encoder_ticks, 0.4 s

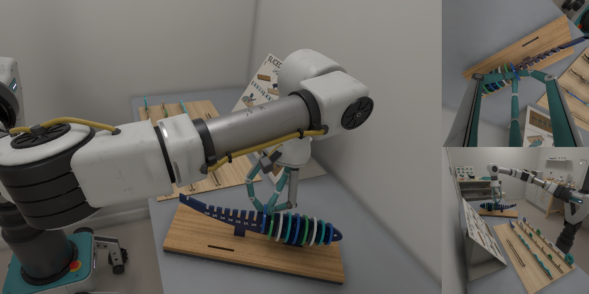R joints 126 54 -112 59 -75 102 89, 632 -438 983, -6 4 -100, -7 100 4, 5, tips 0 -8 198, 11 6 201, -6 2 199. Torso joints 226. Base. Camera 386 -779 1429, 29 76 -59, 95 -32 5
3485,2662,777,2720,1194,3204,3066,5,0,-8,198,11,6,201,-6,2,199,226,0,0,2048

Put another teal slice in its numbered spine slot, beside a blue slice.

3490,2659,779,2711,1193,3212,3062,17,0,-14,199,14,8,199,-13,7,199,226,0,0,2048
